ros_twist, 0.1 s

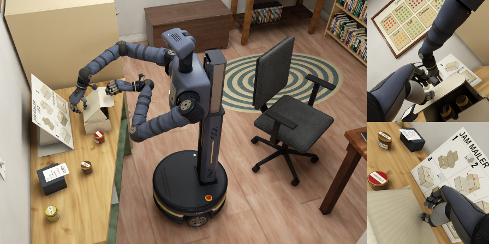R 627 -137 121, -12 -7 -99, 83 54 -14, 18, tips 15 30 124, 21 63 126, 4 63 126, -13 64 121, -28 66 109. L 455 -154 209, 79 -4 -61, -61 4 -79, 18, tips 15 -30 125, 21 -64 125, 4 -63 125, -12 -64 121, -27 -66 110. Base. Camera 412 1488 1513, -17 -70 -69, -98 22 1

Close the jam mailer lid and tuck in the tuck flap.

right_twist: {linear: {x: 0.000, y: 0.000, z: 0.000}, angular: {x: 0.00, y: 0.00, z: 0.00}}
right_gripper: {position: 0.024}
right_thumb: {thumb_x: 0.000, thumb_y: 0.000, thumb_z: 0.000}
right_index: {index_x: 0.000, index_y: 0.000, index_z: 0.000}
right_middle: {middle_x: 0.000, middle_y: 0.000, middle_z: 0.000}
right_ring: {ring_x: 0.000, ring_y: 0.000, ring_z: 0.000}
right_little: {little_x: 0.000, little_y: 0.000, little_z: 0.000}
left_twist: {linear: {x: 0.007, y: -0.004, z: -0.019}, angular: {x: -0.03, y: -0.06, z: 0.00}}
left_gripper: {position: 0.018}
left_thumb: {thumb_x: 0.000, thumb_y: -0.010, thumb_z: 0.000}
left_index: {index_x: 0.000, index_y: 0.014, index_z: -0.001}
left_middle: {middle_x: 0.000, middle_y: 0.011, middle_z: 0.000}
left_ring: {ring_x: 0.000, ring_y: 0.000, ring_z: 0.000}
left_little: {little_x: 0.000, little_y: 0.011, little_z: 0.000}
cmd_vel: {linear: {x: 0.000, y: 0.000}, angular: {z: 0.00}}
